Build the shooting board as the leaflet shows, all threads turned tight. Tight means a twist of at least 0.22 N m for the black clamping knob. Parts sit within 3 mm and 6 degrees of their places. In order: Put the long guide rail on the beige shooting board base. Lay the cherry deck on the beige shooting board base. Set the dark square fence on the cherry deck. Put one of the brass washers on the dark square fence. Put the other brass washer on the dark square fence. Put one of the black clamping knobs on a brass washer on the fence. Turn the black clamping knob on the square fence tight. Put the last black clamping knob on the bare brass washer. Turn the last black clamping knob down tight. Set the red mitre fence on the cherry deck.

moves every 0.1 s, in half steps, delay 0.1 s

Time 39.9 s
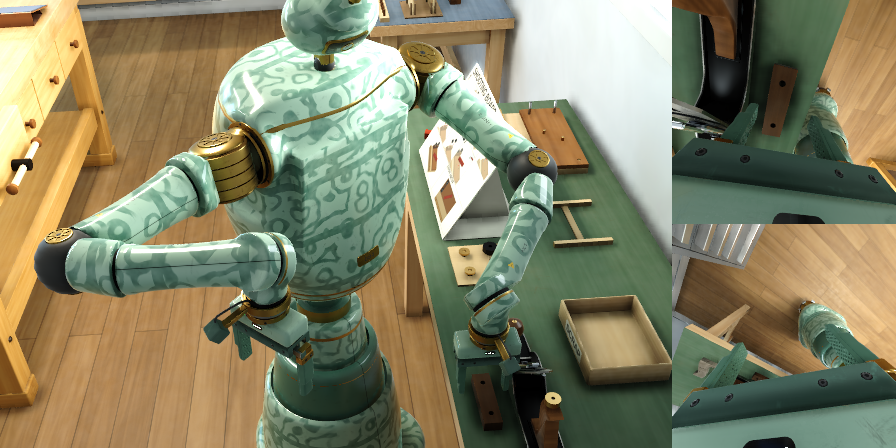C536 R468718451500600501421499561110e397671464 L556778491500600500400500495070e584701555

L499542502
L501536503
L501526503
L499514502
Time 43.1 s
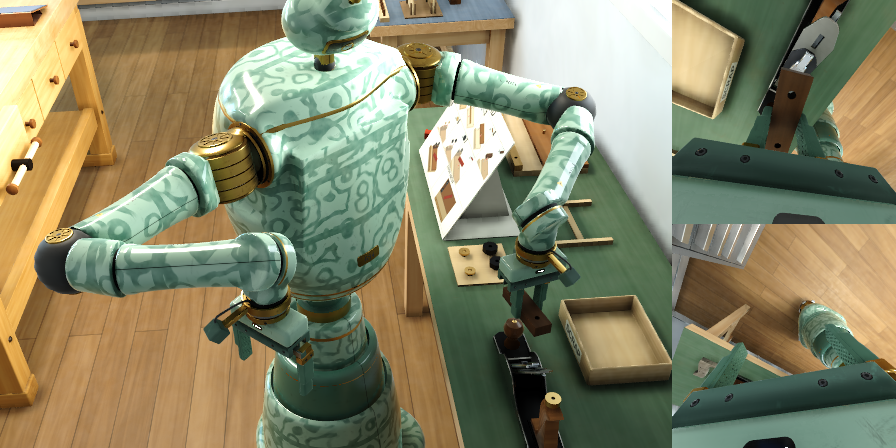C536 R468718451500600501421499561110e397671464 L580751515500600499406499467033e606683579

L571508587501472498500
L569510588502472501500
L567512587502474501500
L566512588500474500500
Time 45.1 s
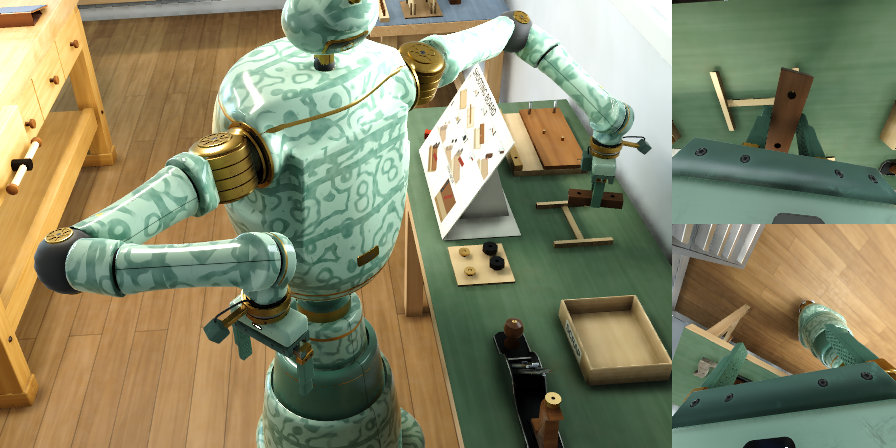C536 R468718451500600501421499561110e397671464 L641764619499600499479499402033e592675660

L529510604501478498500
Re500498500 L528510601500484500500e488504512
L523508593500490500500
L517506569501494498500
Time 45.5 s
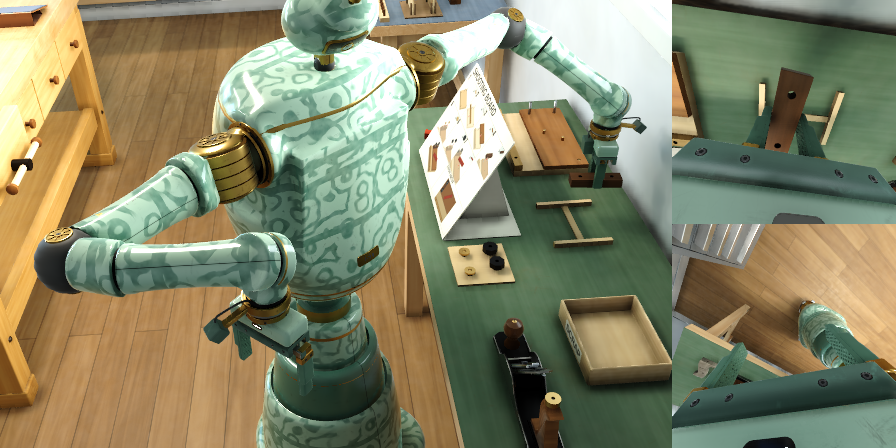C536 R468718451500600501421500561110e397671464 L649766644500600499494499400033e589675663

L509504547
L505500522
hold
hold
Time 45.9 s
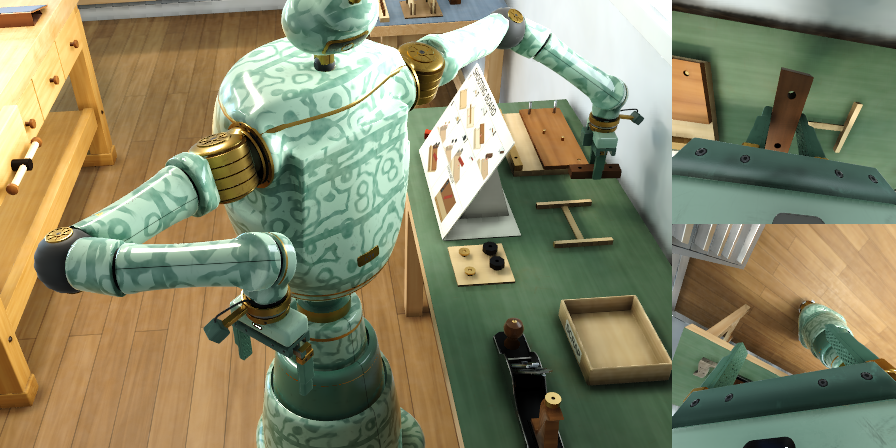C536 R468718451500600501421499561110e397671464 L650767650500600499495499400033e589675663

hold
hold
hold
L498500499
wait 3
B499501500
B497503500
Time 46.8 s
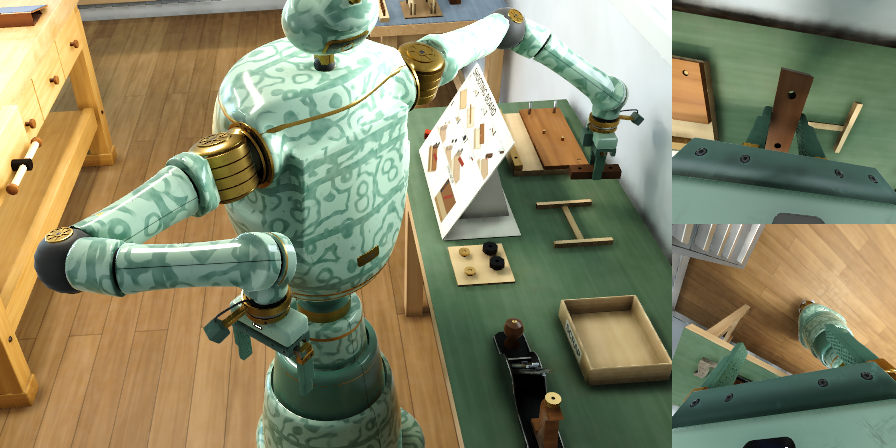C536 R468718451500600501421499561110e397671464 L650767650500600499495499400033e589675663

B493506501
B489510502
B486513502
B483516502
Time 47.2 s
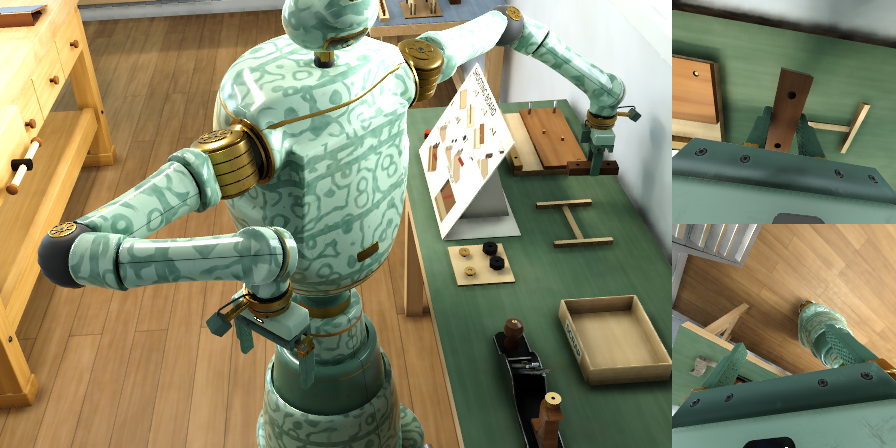C536 R469718456500600501421499561110e397671467 L650767655500600500496500400033e588675668

B480519502
B477522503
B474524503
B472526503
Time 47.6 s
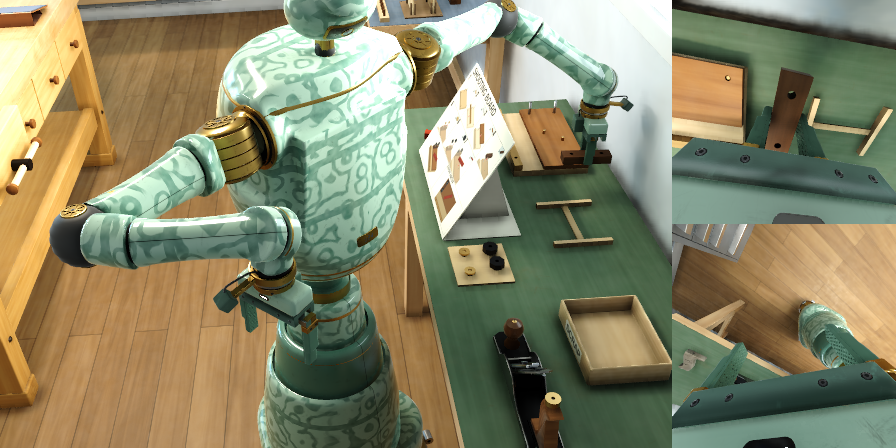C536 R470718469500600501420499560110e398671479 L649767669500600500497500400033e588675680

B470528503
B468530504
B466531504
B466532504
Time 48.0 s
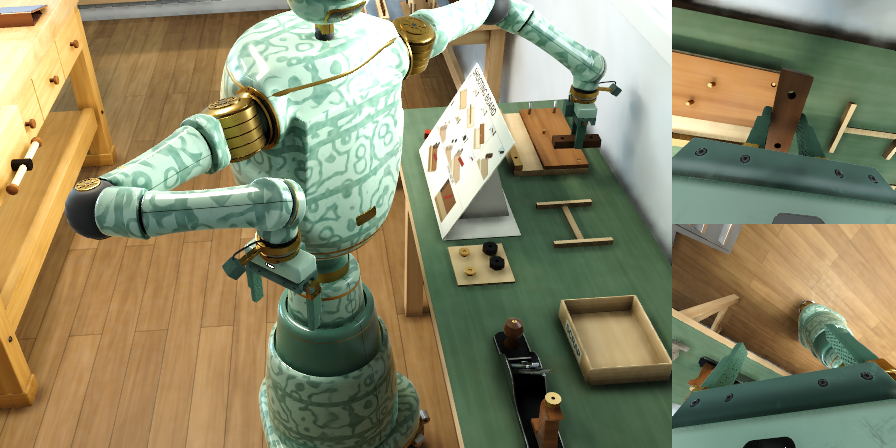C536 R471718490500600501420499559110e399671501 L648767693500600500498500400033e586675705

B466532504
B465532505
B465532505
B466531504
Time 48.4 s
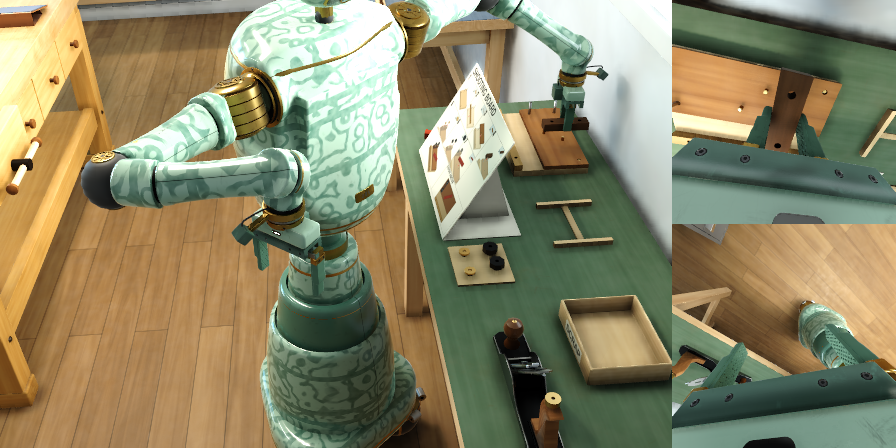C536 R472718508500600501419499558110e400671515 L646767713500600500499500400033e585675722

B468530503
B469529504
B470527504
B472526503
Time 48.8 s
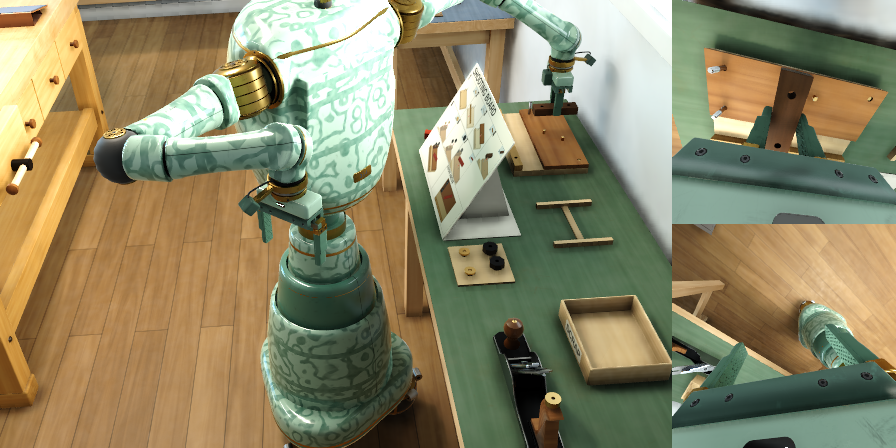C536 R473718529500600501418499557110e401671538 L644767737500600499500499400033e582675747

B475523503
B478521503
B481518502
B484515502
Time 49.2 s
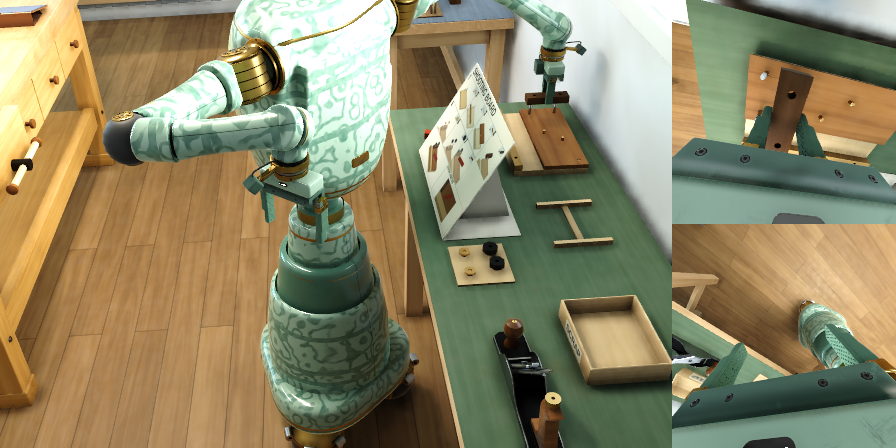C536 R473718542500600501418499557110e401671549 L643767751500600499501499400033e581675759

B487512502
B491509501
B494506500
hold
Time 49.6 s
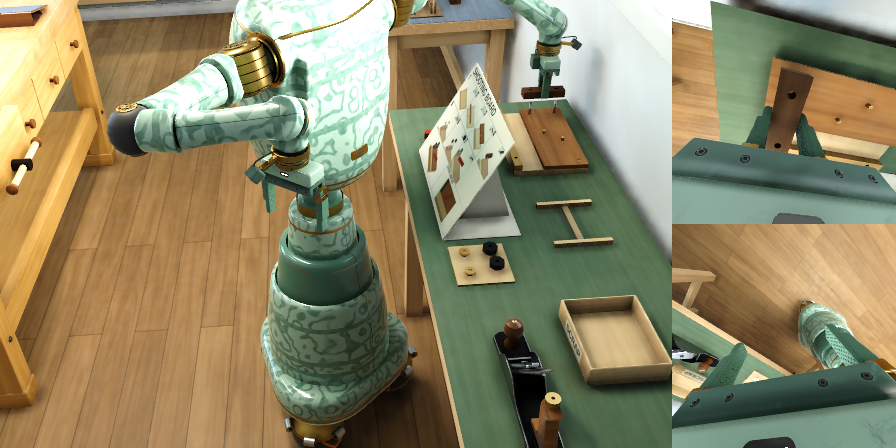C536 R473718549500600500417500556110e401671556 L642767758500600499501499400033e580675768

hold
hold
hold
hold
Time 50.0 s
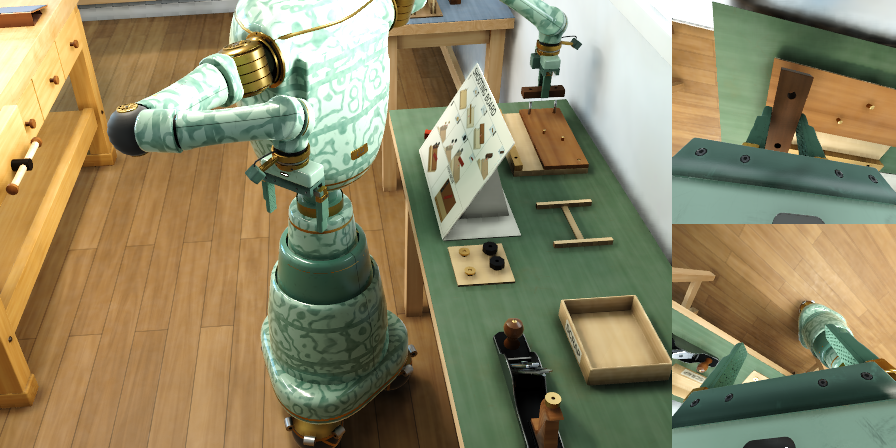C536 R473718549500600501417499556110e401671557 L642767758500600500501500400033e580675768

L505508503
L508514503
L506516502
L502516501
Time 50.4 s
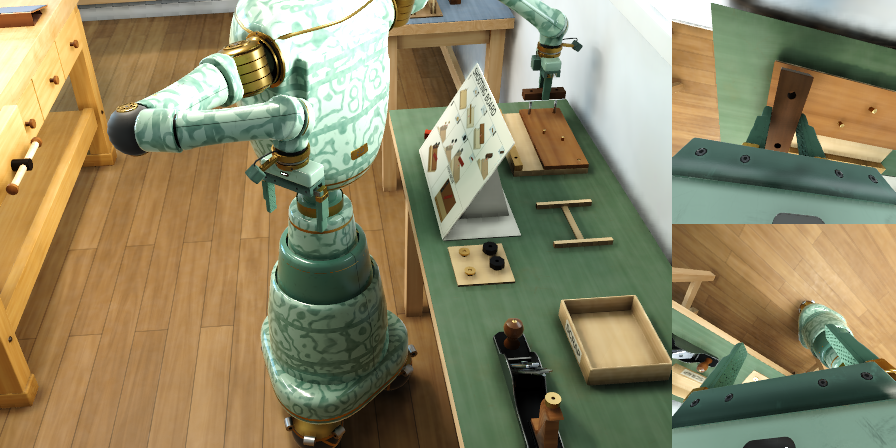C536 R473718549500600501417499556110e401671557 L644770759500600499501499400033e582676767

hold
L499502502
hold
hold
hold
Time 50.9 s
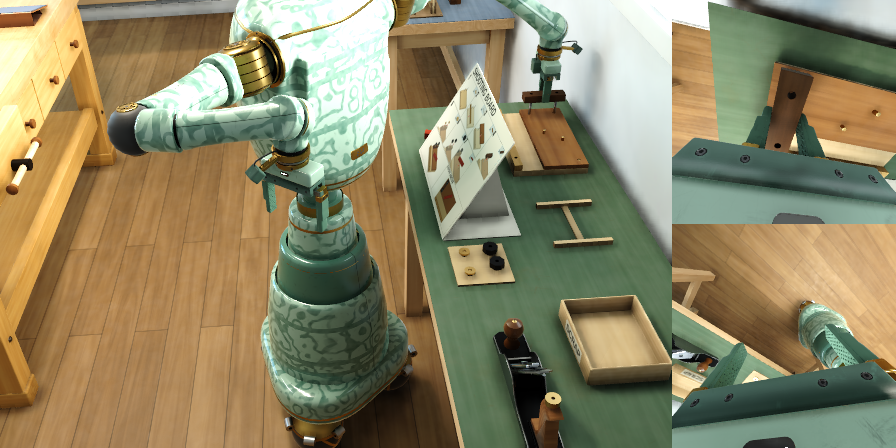C536 R473718549500600501417499556110e401671557 L644771759500600499501499400033e583676766

L498502499
L499508497
L499510497
L501508498
L500508500
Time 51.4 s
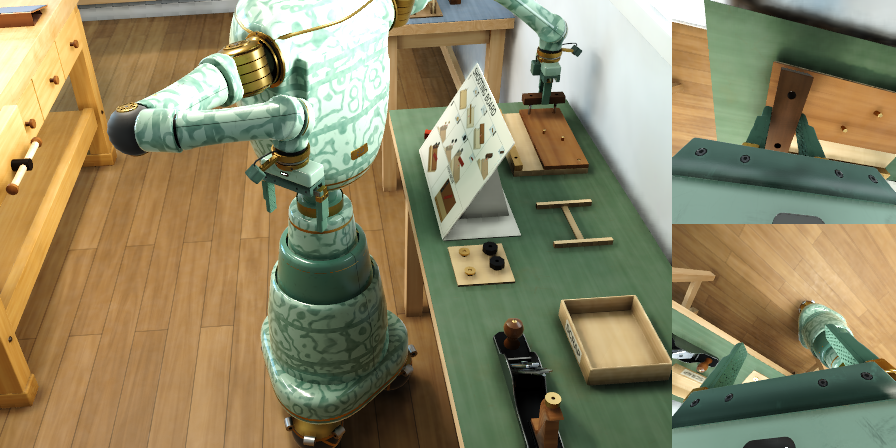C536 R473718549500600501417499556110e401671557 L643773759500600499501499400033e584677765

L499510502
L499510502
L500508500
L500508500
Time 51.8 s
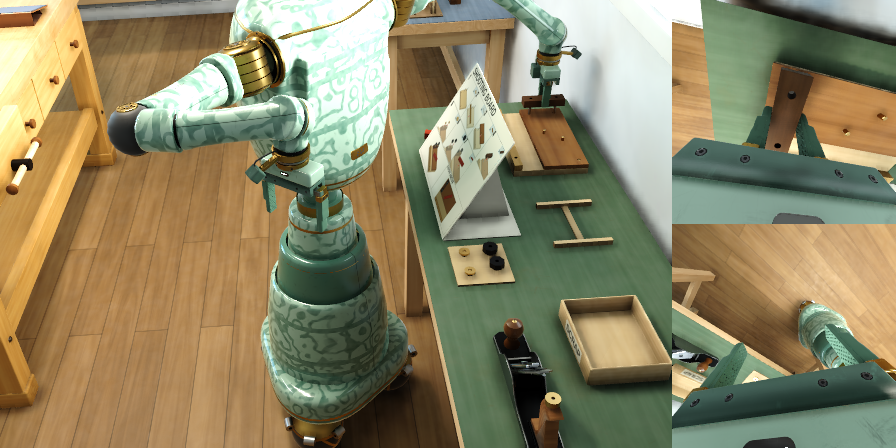C536 R473718549500600501417499556110e401671557 L644775759500600499501499400033e585678764

L500508500
L500508500
L500510500
L500510500
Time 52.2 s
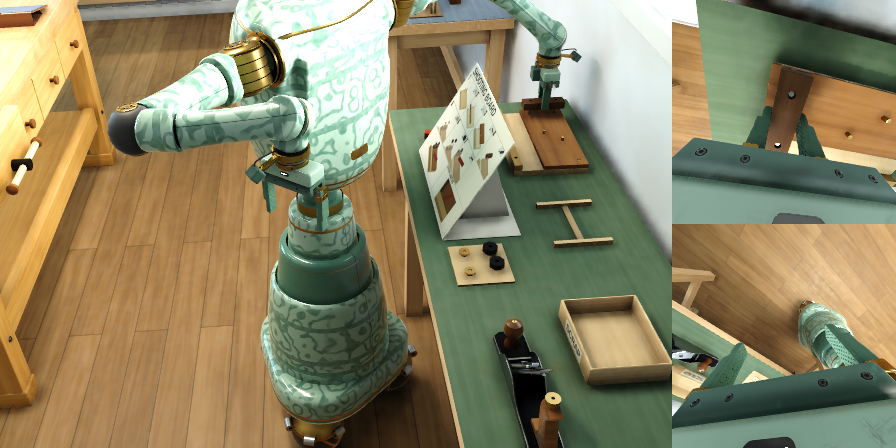C536 R473718549500600501417499556110e401671557 L644777759500600499501499400033e586678763

L500508500
L499508502
L499510502
L500510500
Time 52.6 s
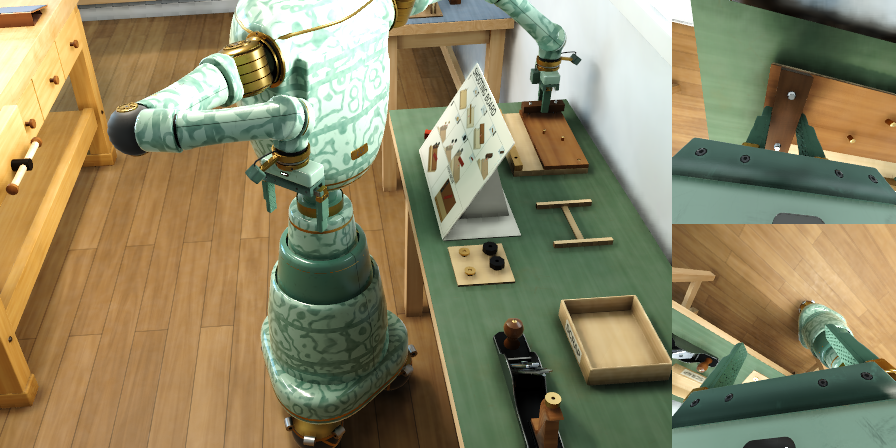C536 R473718549500600501417499556110e401671557 L644779759500600499501499400033e587679762

L500508500
L498508499
L498508499
L500504500
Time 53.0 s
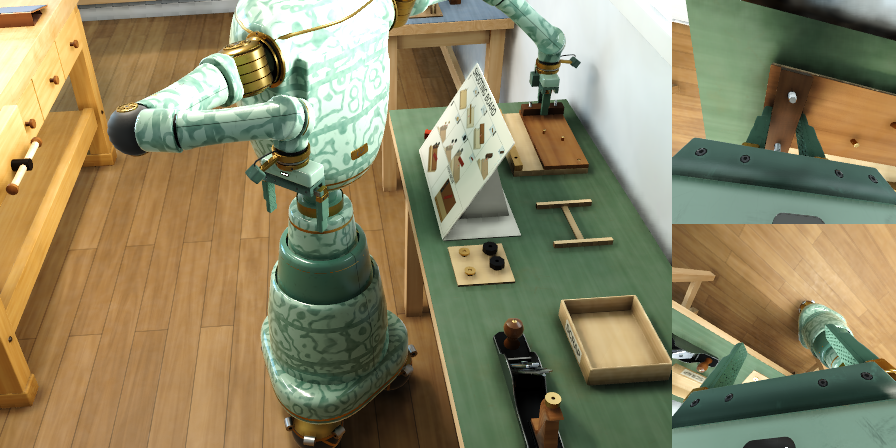C536 R473718549500600501417499556110e401671557 L644782759500600499501499400033e588680761

hold
hold
L500502500500502500516
hold
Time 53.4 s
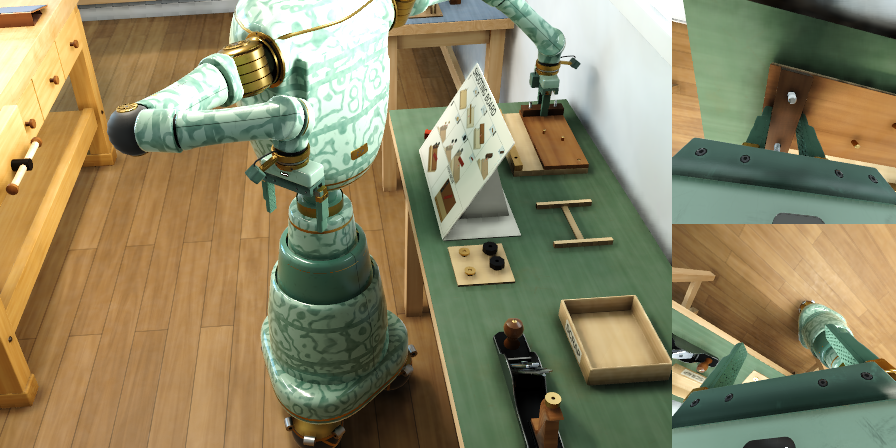C536 R473718549500600501417499556110e401671557 L644782759500600500501500400033e588681760

hold
hold
L499494502
L499484502
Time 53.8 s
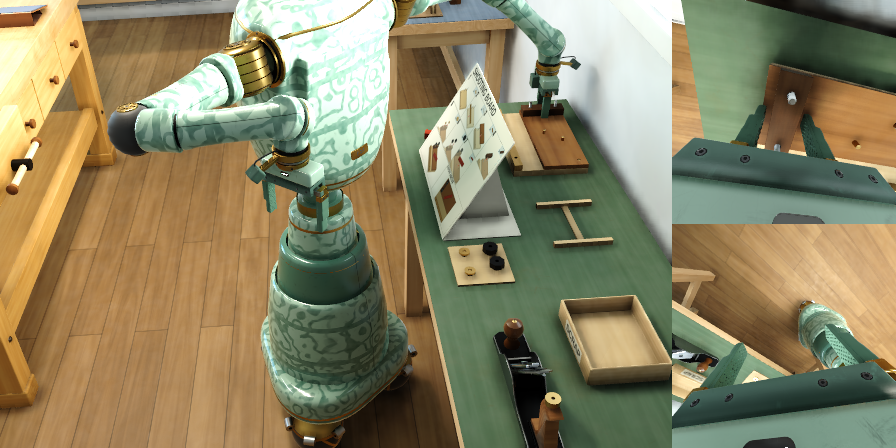C536 R473718549500600501417499556110e401671557 L644782759500600500501500400049e588681760

L501474496
L503462485
L504456466
L505456440
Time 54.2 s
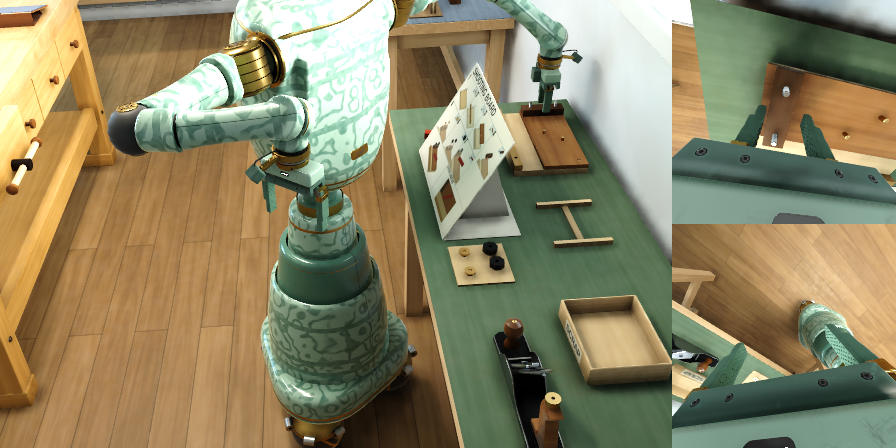C536 R473718549500600501417499556110e401671557 L644775755500600500500500400049e585678764

L507460420500502500500
L507464405500504500500
L507466398500504500500
L504464396
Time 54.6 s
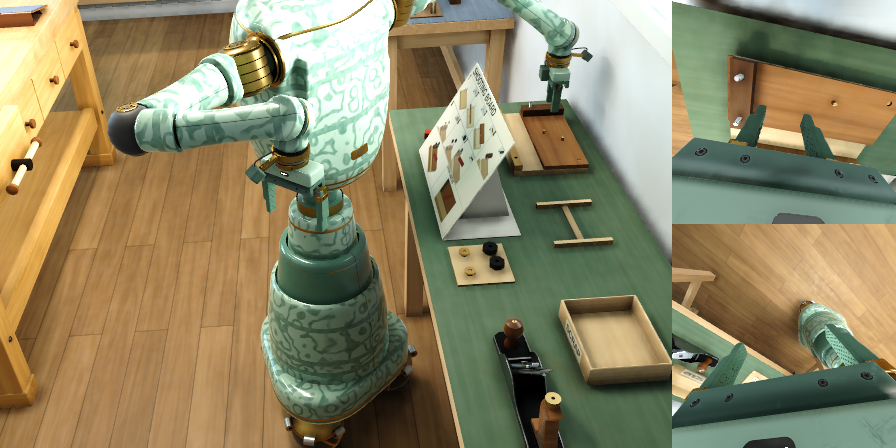C536 R473718549500600501417499556110e401671557 L645766735501600500498500400049e587677762

L500464393499504502497
L498464397
L495464397500504500500
L491466397
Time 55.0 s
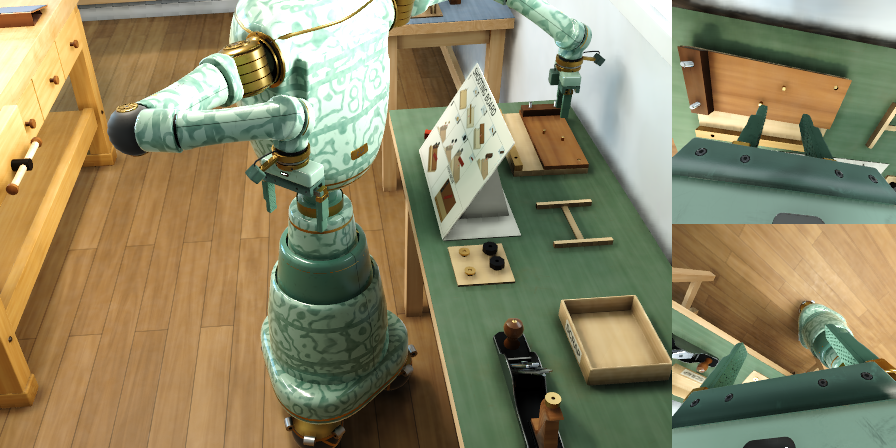C536 R473718549500600501417499556110e401671557 L645759715500600500496500400046e591678757

L486466396498504499500e527496460
L484464397e528494456
L480464399499504502500e529492450
L476466401
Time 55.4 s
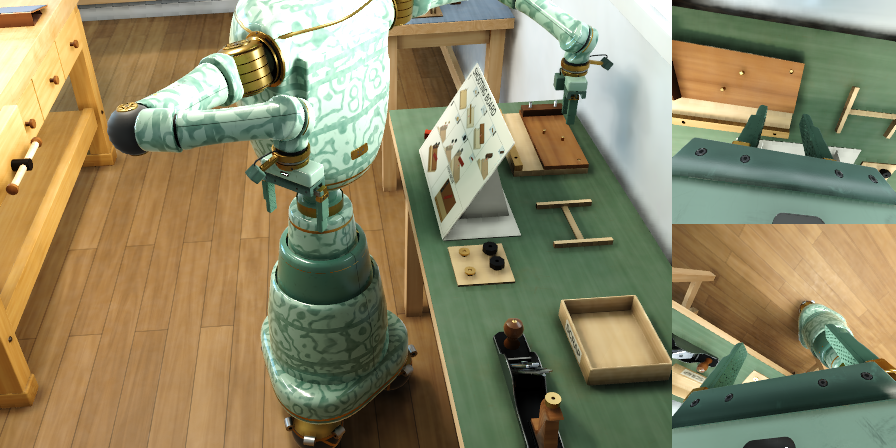C536 R473718549500600501417499556110e401671557 L642751692501600499494499400046e596677749

L476464401500502500500
L470464402500504500500
L466462401
L462462404499504502500
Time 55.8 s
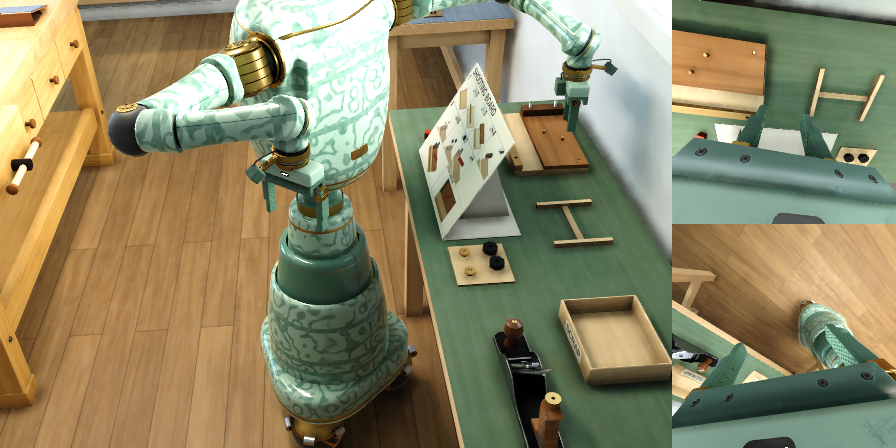C536 R473718549500600501417499556110e401671557 L635742668501600500491500400046e604675732

L460464407
L455464406500504500500
L451464408
L449464412498502499500
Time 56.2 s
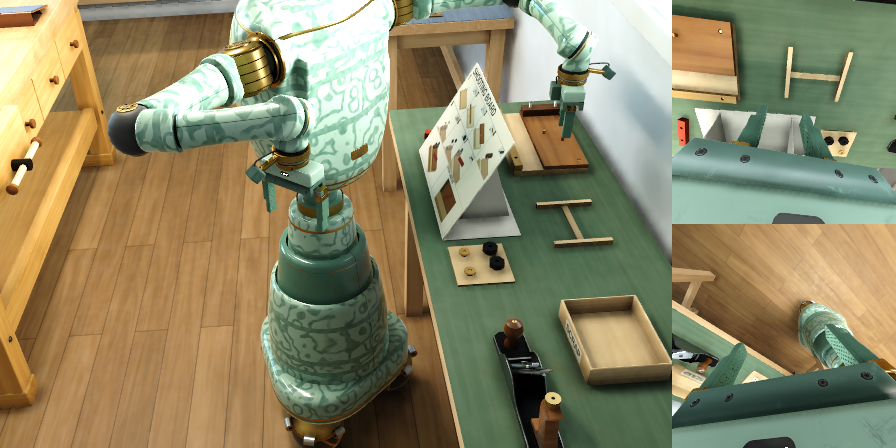C536 R473718549500600501417499556110e401671557 L626735650500600500489500401046e606673721

L446464412497504501500
L442464414499504502500
L440464418500504500500
L437464418
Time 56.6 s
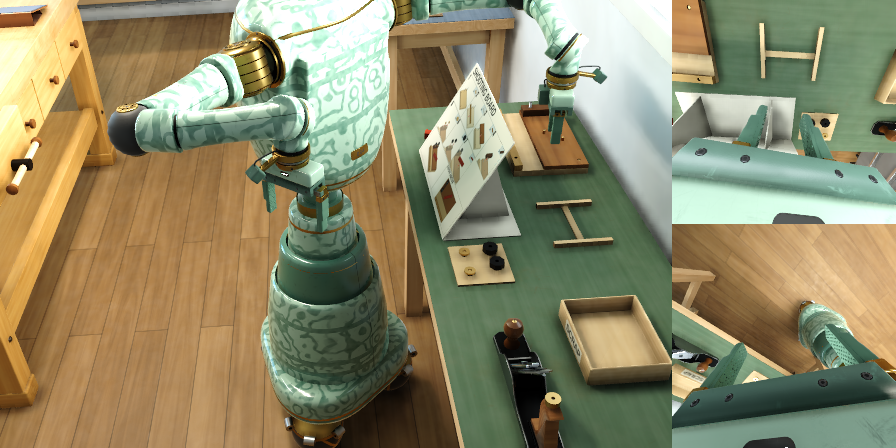C536 R473718549500600501417499556110e401671557 L614727630500600500486500401046e607668705

L433464420499502502500
L431468424499504502500
L430482428
L431504434498504499500
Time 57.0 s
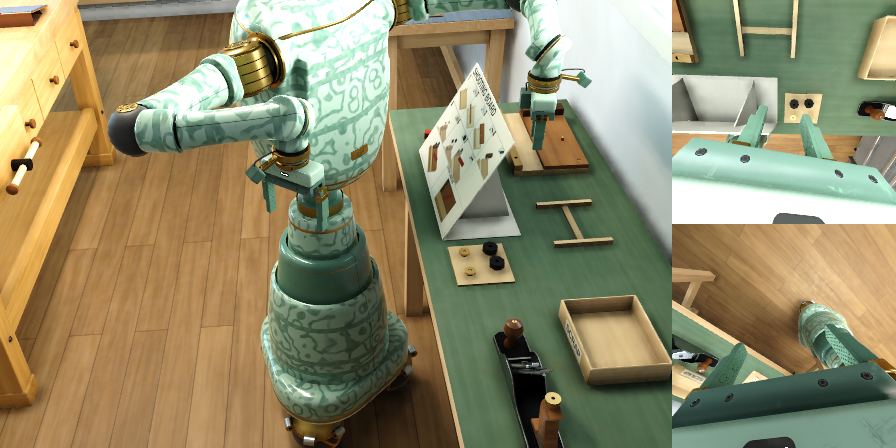C536 R473718549500600501417499556110e401671557 L597720611500600500484500401046e602662684

L437532443
L443562452500502500500
L452582457
L456590462497502501500
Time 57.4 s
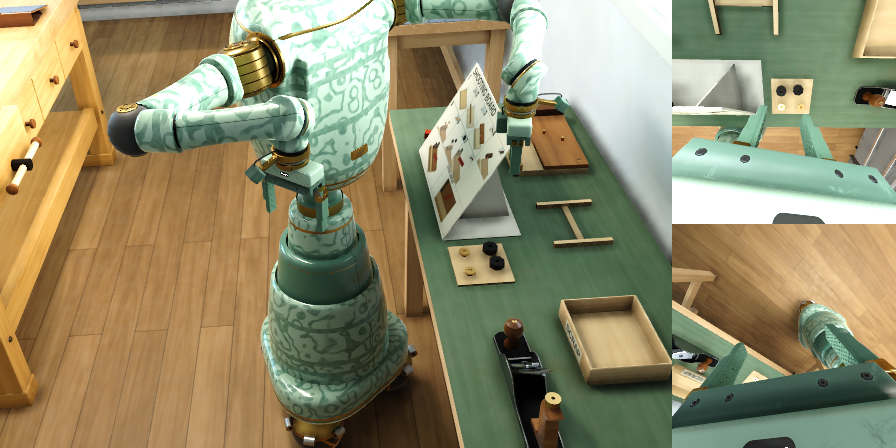C536 R473718549500600501417499556110e401671557 L586730601501600500482500402046e598665673

L458594466497502501500
L458594469
L458596469500502500500
L457598471
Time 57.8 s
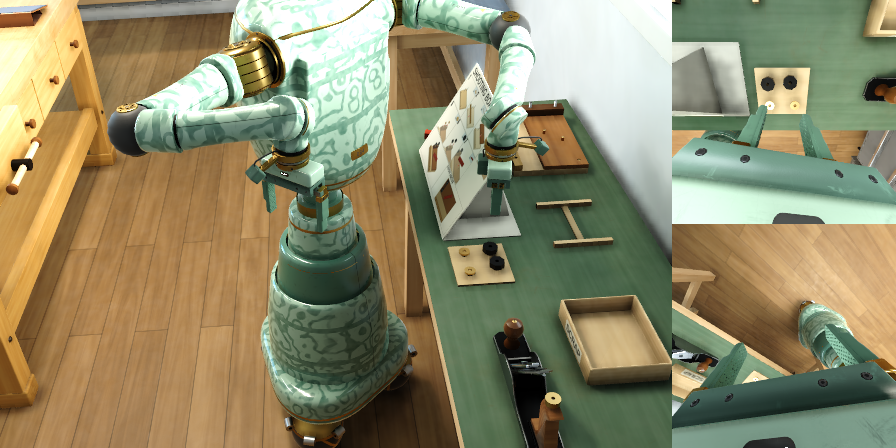C536 R473718549500600501417499556110e401671557 L575753592500600500481500402046e590681661

L459594472
L462590474
L469576479
L477554487
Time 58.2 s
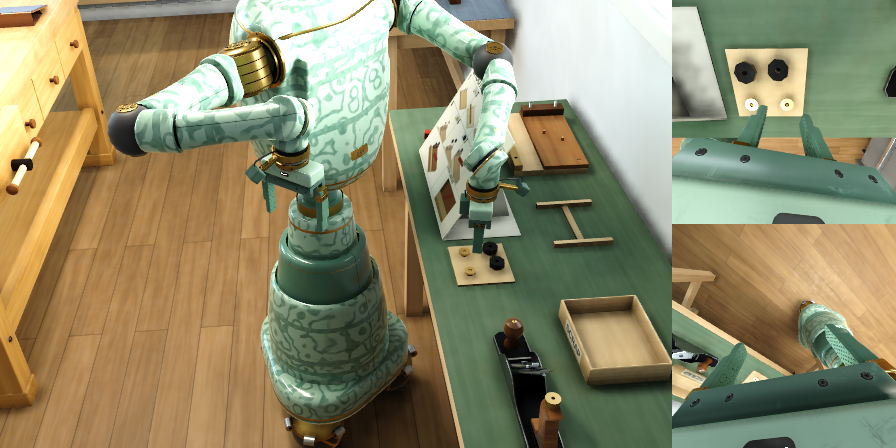C536 R473718549500600501417499556110e401671557 L566772586500600500481500402046e579694653

L489530495
L497512498498500499500
hold
hold
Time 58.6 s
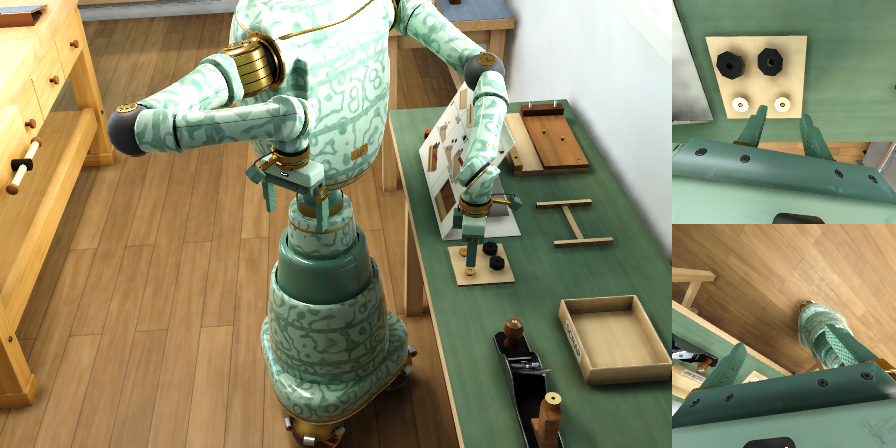C536 R473718549500600501417499556110e401671557 L564776585500600500481500402046e577696652

hold
hold
hold
L501498503
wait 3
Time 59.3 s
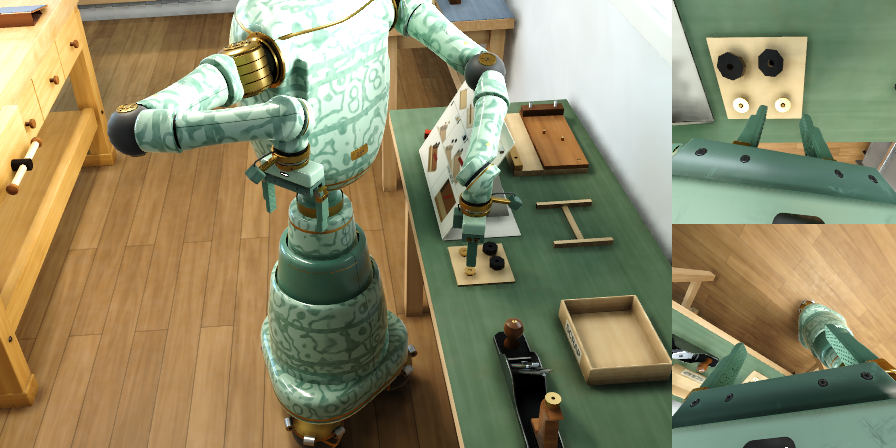C536 R473718549500600501417499556110e401671557 L565776585500600499481500402046e577696652

L502506501
L501516503
L498526503
L499532502
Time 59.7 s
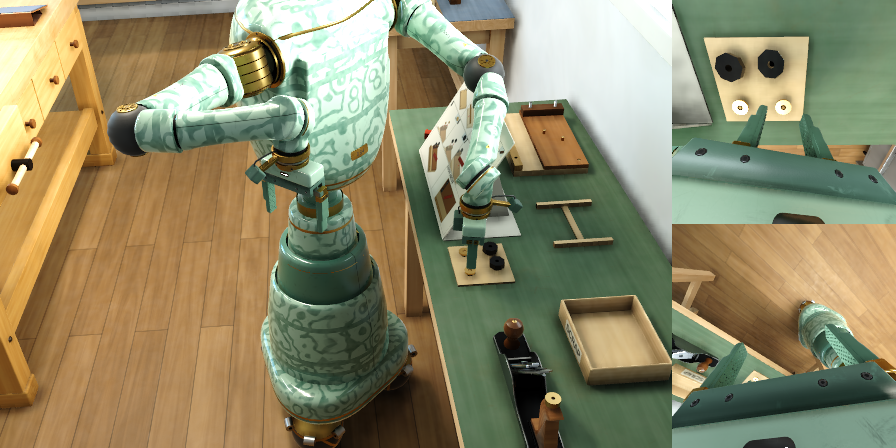C536 R473718549500600501417499556110e401671557 L565779585500600500481500402046e576698652

L499534502
L499532502
L499524502
L500512500
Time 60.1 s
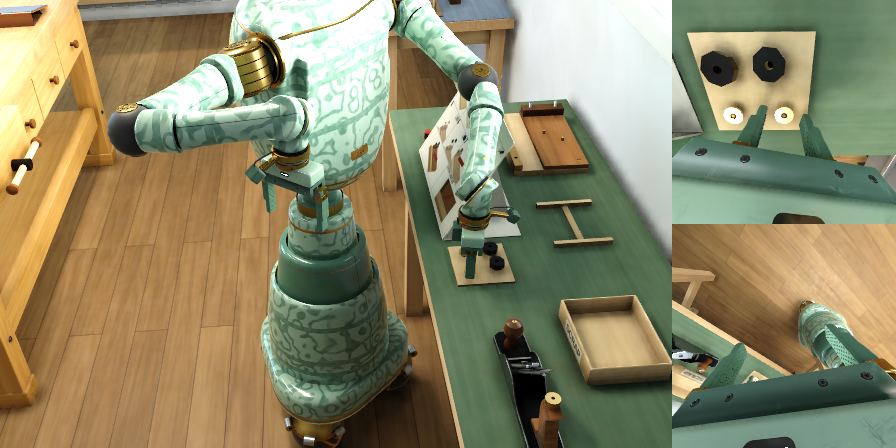C536 R473718549500600501417499556110e401671557 L565786586500600500481500402046e574702652

L499504502
hold
hold
L500498500500500500460
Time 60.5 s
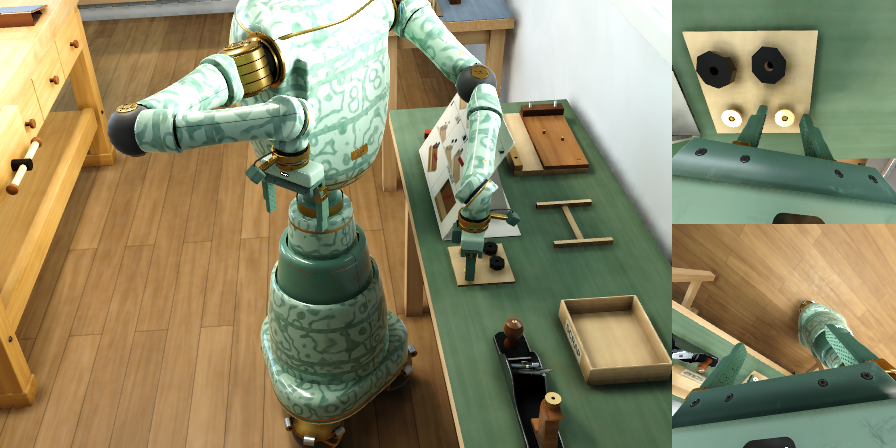C536 R473718549500600501417499556110e401671557 L565787586500600499481500402046e573703652

L500500500500500500460
L500500500500500500460
L499500502500500500490
L499500502500500500490
L500500500500500500490
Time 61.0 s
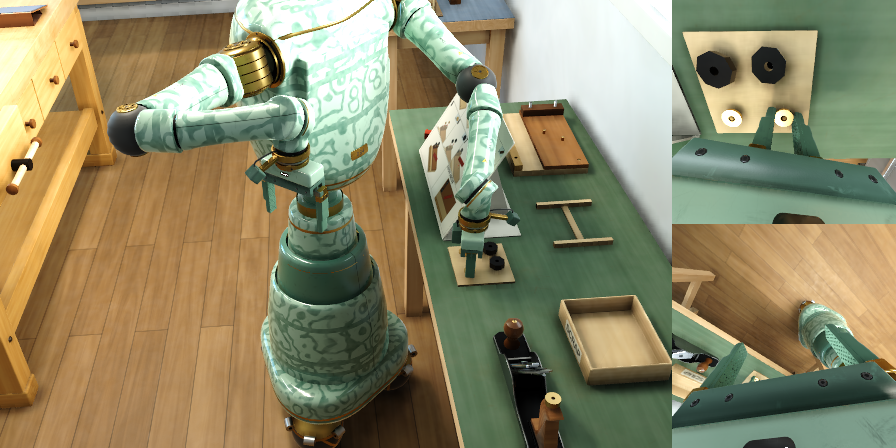C536 R473718549500600501417499556110e401671557 L565787586500600500481500402024e573703652

hold
hold
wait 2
L500494500
L501486503e508484498
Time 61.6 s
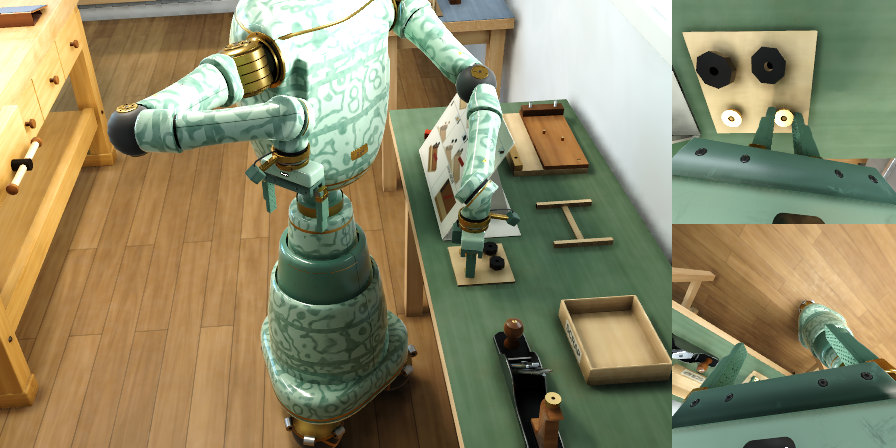C536 R473718549500600501417499556110e401671557 L565786586500600500481500402024e573703652

L504466505
L509444508
L514424515
L520408521
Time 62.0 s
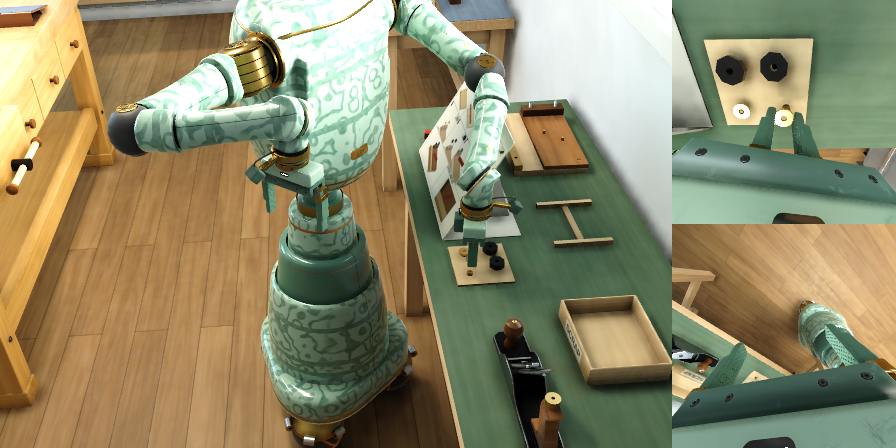C536 R473718549500600501417499556110e401671557 L566775587501600499481499402024e580695654

L524400529502498501500
L528400534
L531402536502498501500
L534402538
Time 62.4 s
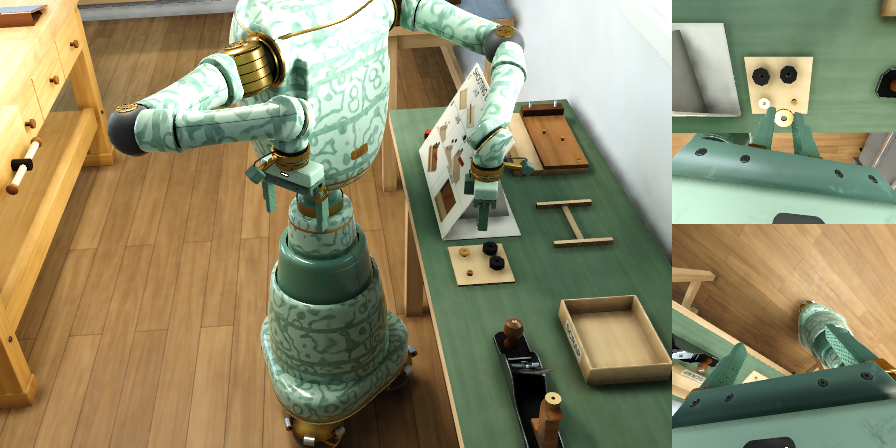C536 R473718549500600501417499556110e401671557 L572754594500600499482499402024e591681662

L536402539
L537404542502498501500
L536406544
L536408546500498500500
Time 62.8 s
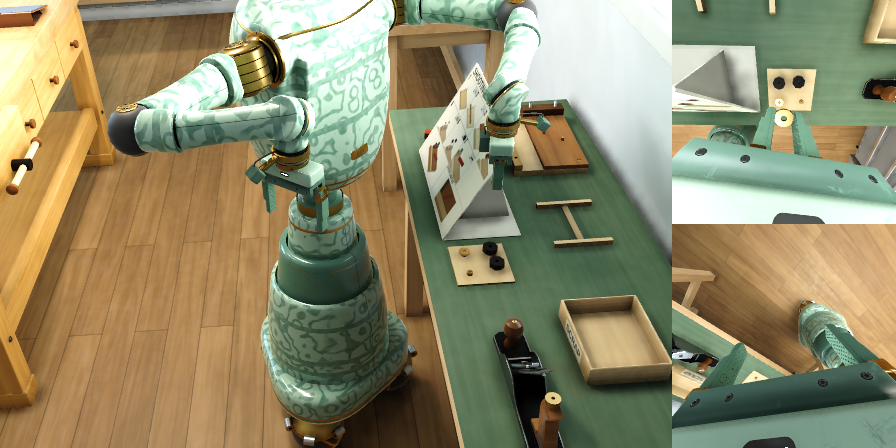C536 R473718549500600501417499556110e401671557 L579736602500600499483499401024e596671671

L542418553
L549434560502498501500
L555456572502496501500
L559478580
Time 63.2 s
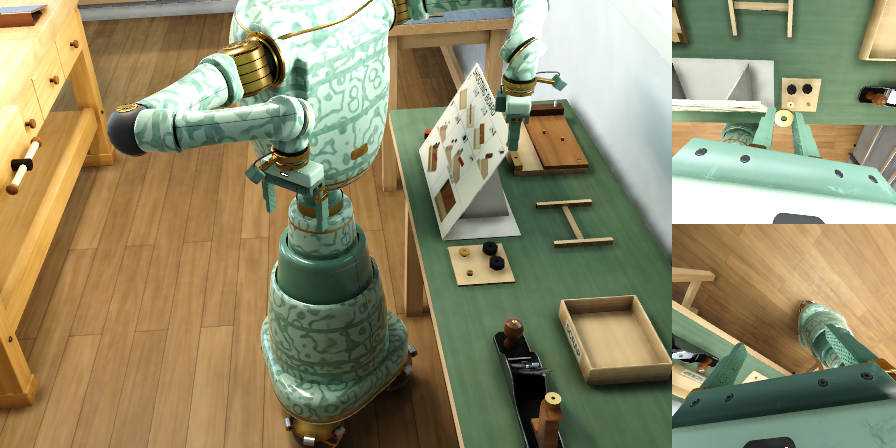C536 R473718549500600501417499556110e401671557 L589719614500600499484499401024e601660684

L561500585503496499500
L561514588
L558524588500496500500
L557532587
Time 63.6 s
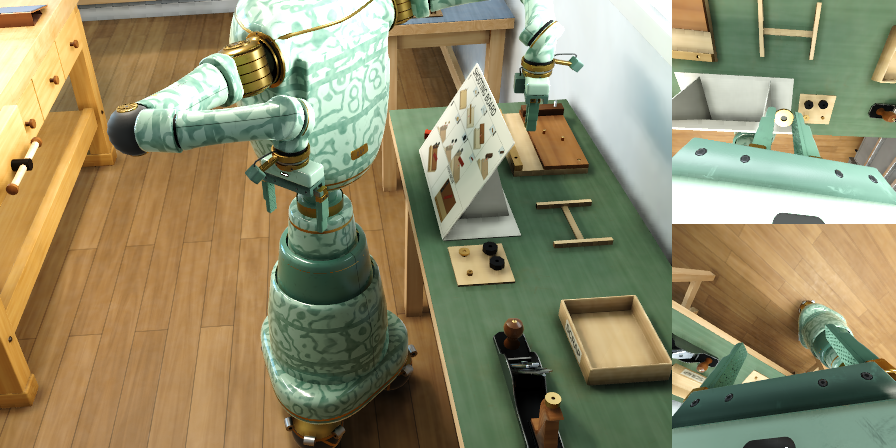C536 R473718549500600501417499556110e401671557 L602720632500600499487499401024e606661703

L554536588501498498500
L551536588503496499500
L550536590
L547536590500496500500
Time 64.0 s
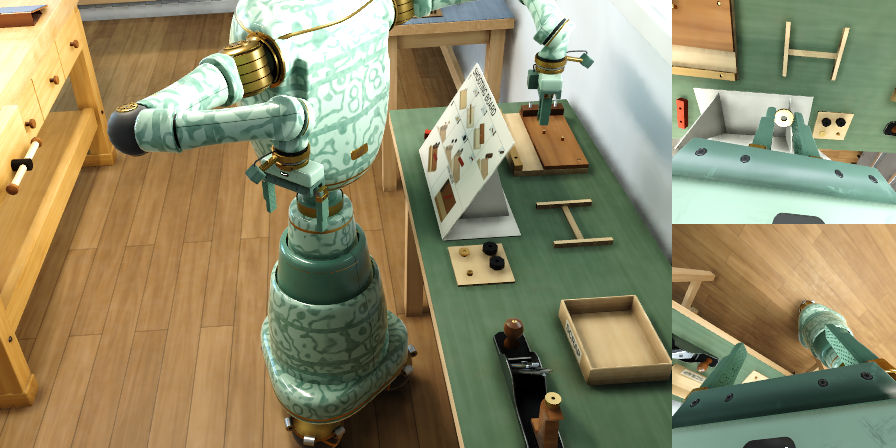C536 R473718549500600501417499556110e401671557 L614728652500600499490499401024e606667722

L547536590
L544536591501498498500
L543536593501496498500
L542536594
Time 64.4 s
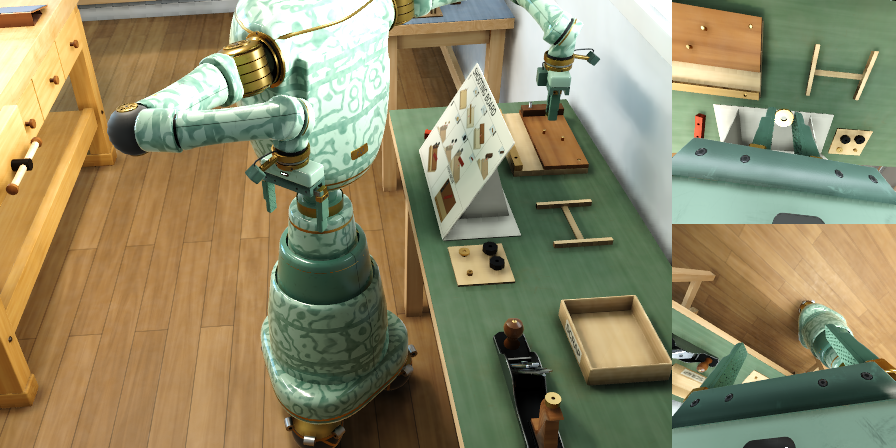C536 R473718549500600501417499556110e401671557 L626738674500600499492499400024e600673742

L540536593500496500500
L538536594
L537536595500496500500
L535536597
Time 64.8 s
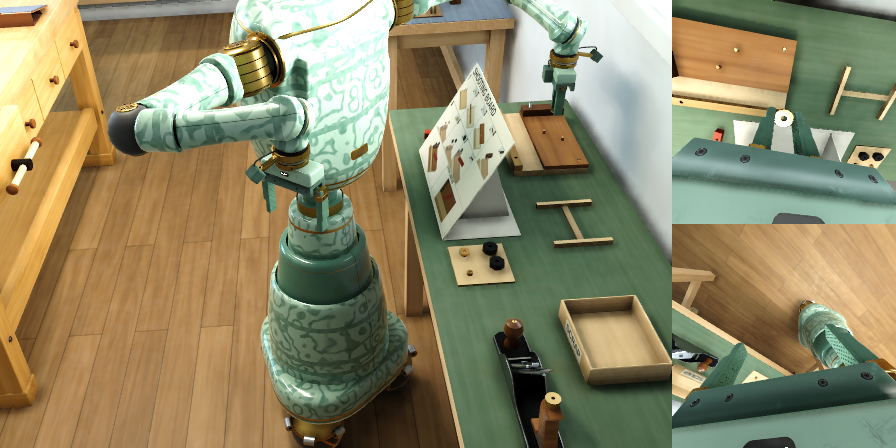C536 R473718549500600501417499556110e401671557 L634745692500600499494499400024e595675751

L534536596503498499500
L531536596503496499500
L530534598
L527534599500496500500
